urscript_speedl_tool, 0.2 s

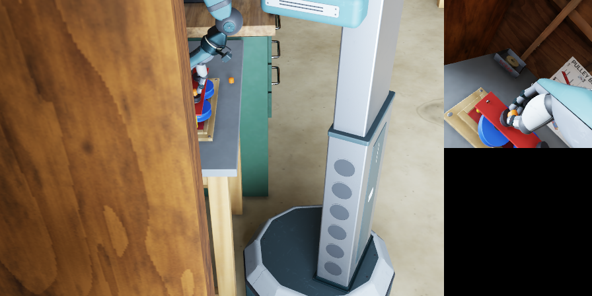R -134 877 1354, 0 100 0, -100 0 2, 9, tips 16 33 124, 24 56 126, 7 57 125. Base. Camera 1847, -4 63 77, 100 6 0

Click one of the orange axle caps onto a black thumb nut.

speedl(in_tool([0.000, 0.000, 0.013, 0.00, 0.00, 0.00]), a=5)
rq_move(255)
set_thumb([0.000, 0.000, 0.000])
set_index([0.000, 0.000, 0.000])
set_middle([0.000, 0.000, 0.000])
set_base([0.000, 0.000, 0.00])
